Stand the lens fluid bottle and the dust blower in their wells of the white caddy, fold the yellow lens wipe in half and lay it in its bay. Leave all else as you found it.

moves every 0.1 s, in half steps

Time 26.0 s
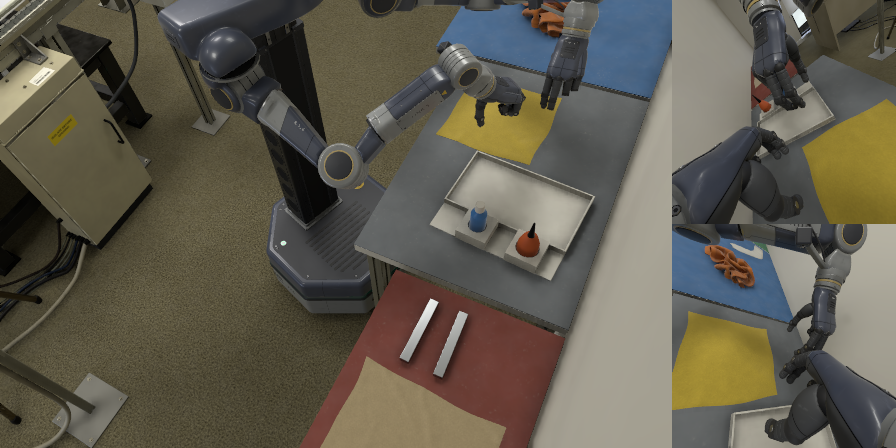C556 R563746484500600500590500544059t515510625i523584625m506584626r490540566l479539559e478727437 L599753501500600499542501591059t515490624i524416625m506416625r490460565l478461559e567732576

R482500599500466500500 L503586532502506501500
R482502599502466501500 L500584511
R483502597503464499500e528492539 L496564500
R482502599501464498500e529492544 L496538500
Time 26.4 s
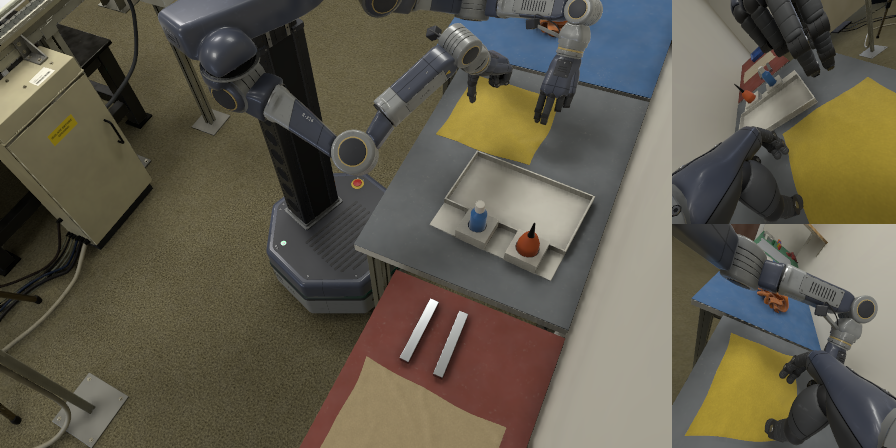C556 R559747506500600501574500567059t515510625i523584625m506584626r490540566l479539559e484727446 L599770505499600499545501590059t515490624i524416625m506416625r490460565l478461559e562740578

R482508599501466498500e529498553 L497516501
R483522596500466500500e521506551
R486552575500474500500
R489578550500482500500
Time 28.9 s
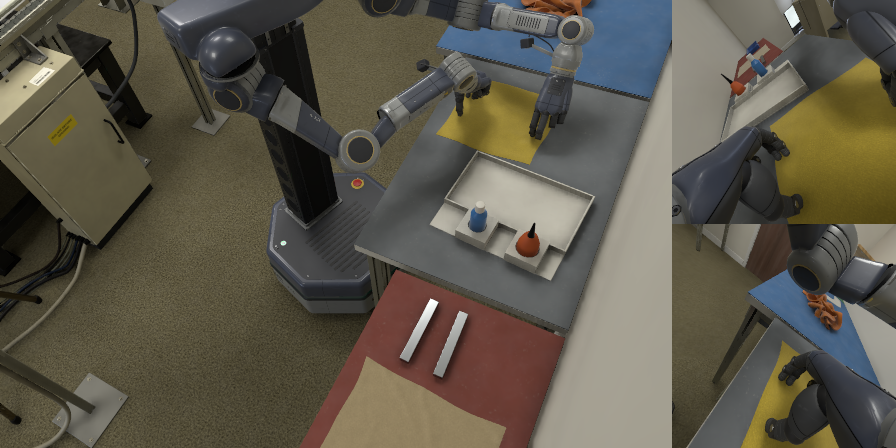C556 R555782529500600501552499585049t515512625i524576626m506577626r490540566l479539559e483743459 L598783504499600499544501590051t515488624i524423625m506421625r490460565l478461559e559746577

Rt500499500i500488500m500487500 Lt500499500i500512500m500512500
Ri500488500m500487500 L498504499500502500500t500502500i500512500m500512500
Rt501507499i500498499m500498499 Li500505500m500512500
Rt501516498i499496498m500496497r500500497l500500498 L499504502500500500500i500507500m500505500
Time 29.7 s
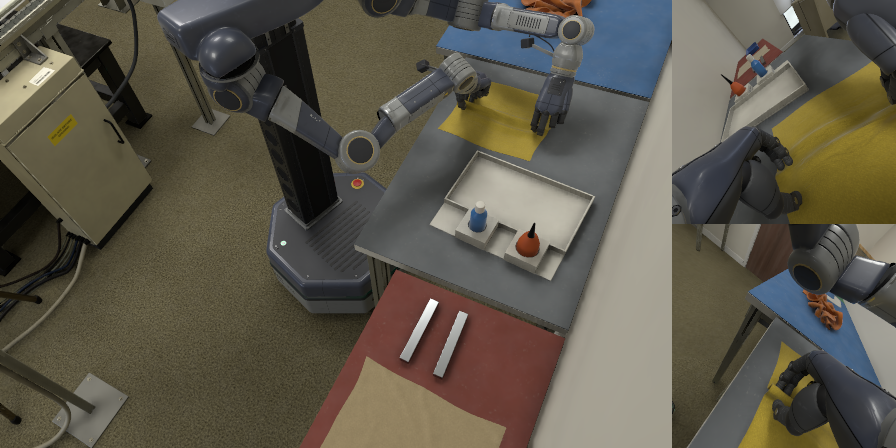C556 R555783530500600501552499585009t516535621i523559623m506560623r490540562l480539556e483743459 L599783505500600499545501589030t515484625i523439625m506438625r490459564l479461558e559746577

R498496499t500506498i500494499m500494499r500500497 Lt501480497i499509498m499509497r500500497l501499497
Rt500504499r500500497l500500498 L495500498t501483497i499507499m500507498r500500497
R496496498t500504500i500496500m499496500l500500498 Lt500490498i499506500m500505500r500500497l501499498
Rt500504500i500496500m499497500r500501497l500500498 Lt500493498i500505499m500505499r500500497l500500498
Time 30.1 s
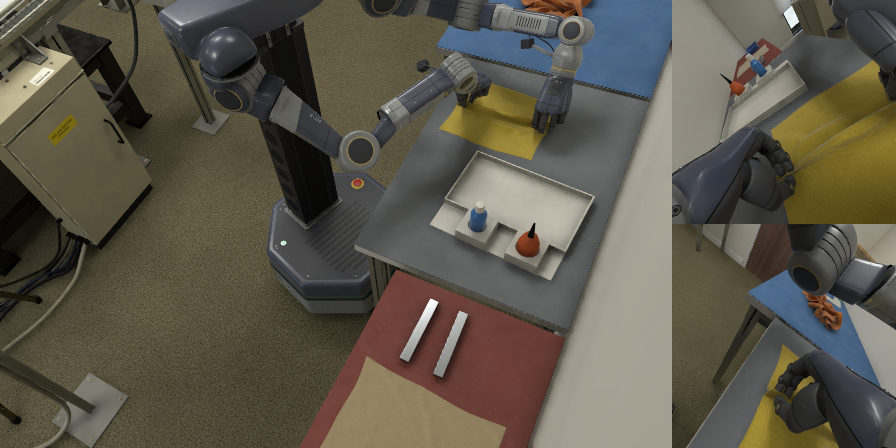C556 R555782529500600501552499585000t516540621i523555623m506554622r490540559l479540553e483743459 L598783504499600500545501589002t516465621i522448623m506447622r490460561l479460555e559746577

R497496501t500504499i499495500m500496500l500501498 L497496501t500495498i500505499m500505499r500500497l500500498
R497492501t500506498i499494499m500495499 L497490501t500495499i500505499m500505499l500500498
R497482501t500507498r499501499l500501499 L497482501t500495499i499506499m500505500r500499497l500499498e507488503
R498472499i499494498m500496499 L498472499t500493499i499506499m500505500l500499498
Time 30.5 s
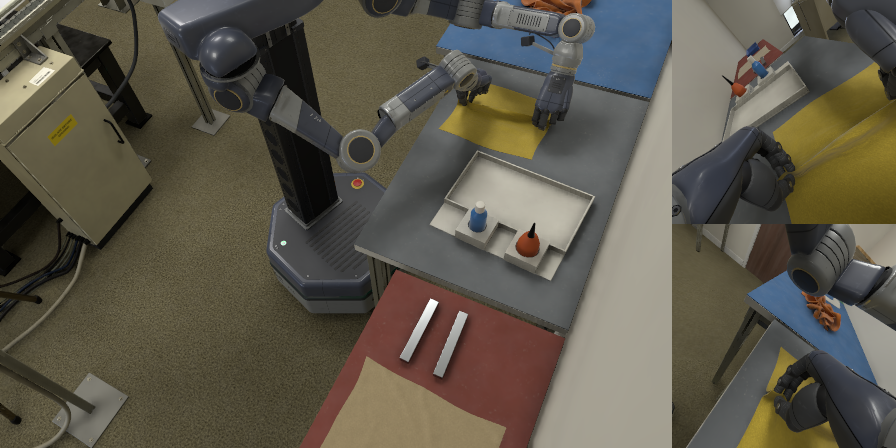C556 R555780529500600501552499585000t516539622i523553624m506552623r490541557l479541551e483742459 L598780504499600499545501589000t516464622i523451624m506451623r490459558l478459553e559745577

R498466499t501509498i499494498m500496499r500502499l500501499 L498464499t500492498i499507499m500505499
R497464501i499493498m500495498 L497462501t501490497i498508498m499506498r500499499l500499499
R497468501t501510497 L497470501t501489497m499506498
R496480500i499492498m499494498 L498478499i498508497m499506498r499499499
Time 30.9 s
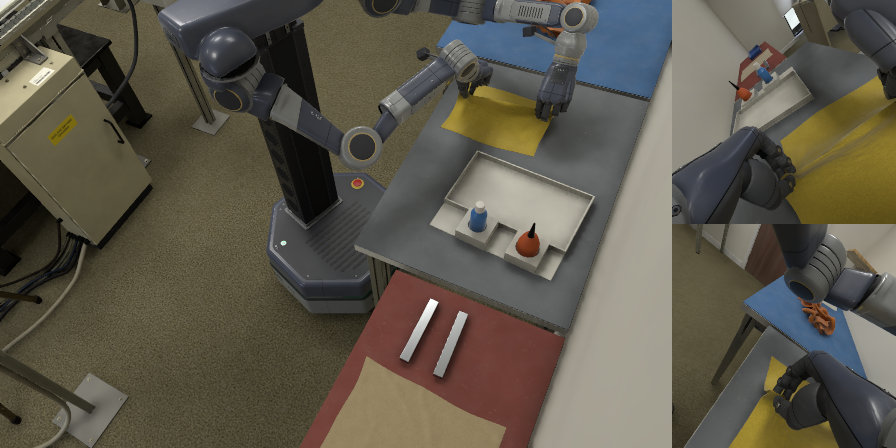C556 R555773529500600501552499585000t516539622i523553625m506551623r490543556l478542551e484739458 L599774504499600499545501589000t516465623i523452625m505453623r490458556l478458551e561742578

R496488500t500511496i498492497 L498488499t501488497m500506498r499499499
R497494501i498492497 L497494501t501487496
Ri498492497m500494497 Lt501486496i497508497m500507497r500499500
Rt501512496
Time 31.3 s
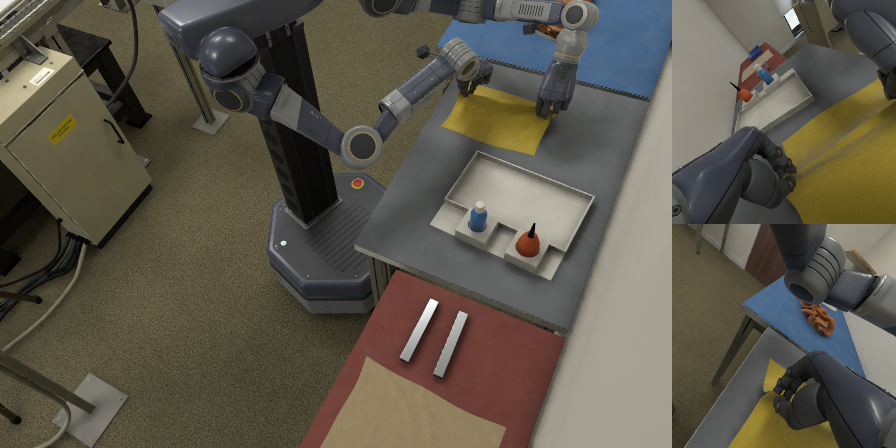C556 R555772529500600501552499585000t516539623i523552625m506550624r490543556l478542550e485739458 L599772504499600499545501589000t516465623i523453625m507454624r490457556l478458551e561741578

Lt501485495
Ri498492497 Li497509496m498507496
R496492500m500494497 L498492499
R496480500t501513495i498491497 L498480499
R498460499 L496460498
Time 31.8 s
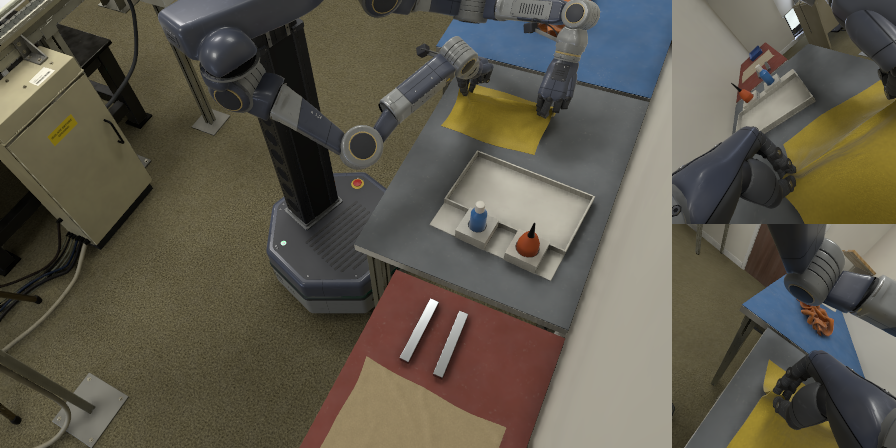C556 R555770529500600501552499585000t516538623i523551625m507550624r490543556l478542550e485738458 L599771504499600499545501589000t516465623i523453625m507454624r490457556l478458551e562741578

R497438501m499493497e517464497 L496436498e516468498
R499424493 L500422491500498500500e522458495
R506420476497502501500t500514495 L506418476500496500500e529452480
R516434455 L513434451500492500500e530458463
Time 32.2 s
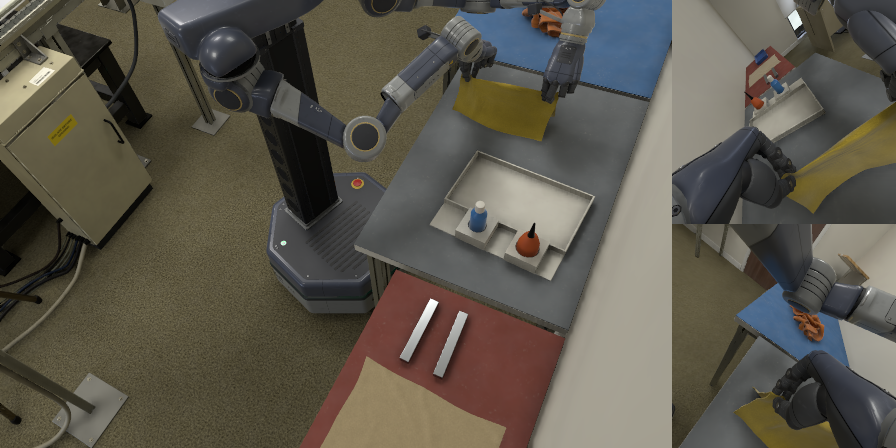C556 R555757528500600501552499585000t516538623i524551625m506550624r490543556l478542550e488729457 L599757503499600499544501590000t516465623i523453625m507454624r490457556l478458551e566732576

R524462432497504501500 L522462427497486501500e528468447
R530488415497504503500m499493497 L528486409497484501500e522476436
R532502409497504503500 L528502403497482501500e518482431
R532510409497506503500i498491497 L528510403496482498500e514484430
